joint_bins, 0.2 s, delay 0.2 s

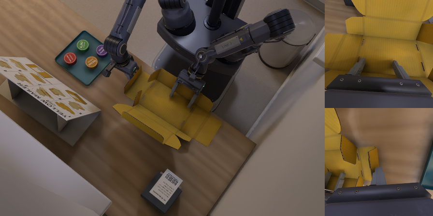R joints -25 28 -23 84 6 70 4, 501 -141 49, 1 27 -96, -3 -96 -27, 0. L joints -23 16 8 128 -95 36 103, 459 92 18, 72 -1 -69, -2 -100 0, 80. Torso joints 288. Base. Camera 1006 247 1513, -30 -13 -95, -53 85 5

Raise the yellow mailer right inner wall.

129 130 128 130 129 124 127 1 128 128 128 128 128 128 128 186 128 128 128 128
